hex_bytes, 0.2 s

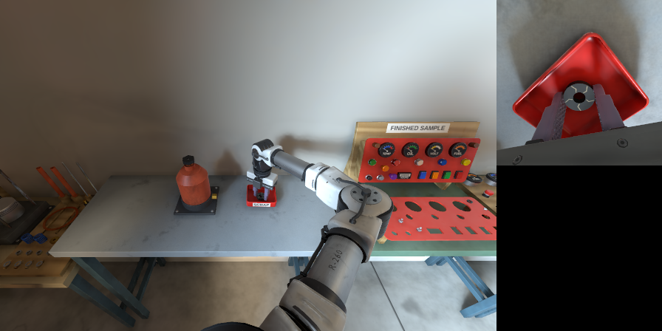R 53 604 558, 0 100 -1, 86 -1 -51, 36. Base. Camera 1473, 0 63 78, 100 0 0

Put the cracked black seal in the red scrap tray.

7FE7FE8098008008008F3800800800
